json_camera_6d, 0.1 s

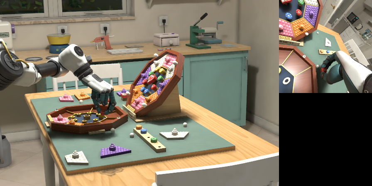R -129 62 1674, 2 97 23, 96 4 -28, 13, tips 15 31 124, 24 58 126, 6 61 125, -10 43 56, -22 42 51. Base. Camera 1331, -2 -97 -24
{"arm": {"position": [-0.129, 0.062, 1.674], "rotation": [0.282, -0.228, 0.932, 0.959, 0.044, -0.279], "gripper": 0.013, "thumb": [0.015, 0.031, 0.124], "index": [0.024, 0.058, 0.126], "middle": [0.006, 0.061, 0.125], "ring": [-0.010, 0.043, 0.056], "little": [-0.022, 0.042, 0.051]}, "base": [0.000, 0.000, 0.000]}

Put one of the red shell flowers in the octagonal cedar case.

{"arm": {"position": [-0.166, 0.055, 1.711], "rotation": [0.223, -0.231, 0.947, 0.975, 0.030, -0.222], "gripper": 0.000, "thumb": [0.016, 0.043, 0.120], "index": [0.023, 0.052, 0.124], "middle": [0.006, 0.056, 0.122], "ring": [-0.010, 0.043, 0.056], "little": [-0.022, 0.042, 0.051]}, "base": [0.000, 0.000, 0.000]}
